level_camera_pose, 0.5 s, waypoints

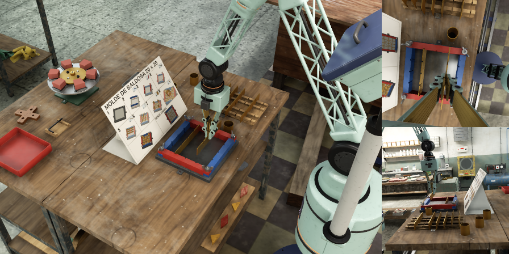R 75 1274 1338, -2 100 -1, 86 1 -52, 2. Base. Camera 1403, 0 68 73, 100 0 0
R519819584498600499586501448002 B500500500

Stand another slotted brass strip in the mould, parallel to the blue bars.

R517825582498600496586500448000
